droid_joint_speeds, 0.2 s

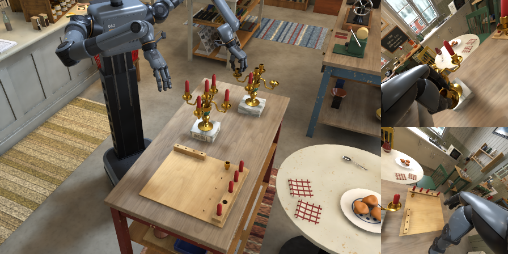R joints 79 45 -47 90 -123 91 -127, 607 -25 423, 0 0 -100, 100 0 0, 96, tips 17 -13 122, 29 106 123, 6 107 125, -18 107 121. L joints 37 123 -70 109 -97 22 -136, 447 518 242, 4 0 -100, -90 -43 -4, 20, tips 17 -27 124, 25 -64 126, 6 -64 125, -13 -41 62. Torso joints 796. Base. Camera 1781 -550 1205, -67 39 -63, 50 87 0

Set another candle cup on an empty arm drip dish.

[0.00, 0.00, 0.00, 0.00, 0.00, 0.00, 0.00, 0.00, 0.000, 0.000, 0.000, 0.000, 0.000, 0.000, 0.000, 0.000, 0.000, 0.000, 0.000, 0.000, 0.00, 0.00, 0.00, 0.00, 0.00, 0.00, 0.00, 0.77, 0.001, 0.020, 0.001, 0.000, -0.016, 0.000, 0.000, -0.010, 0.000, 0.000, 0.000, 0.000, 0.000, 0.000, 0.000, 0.00]
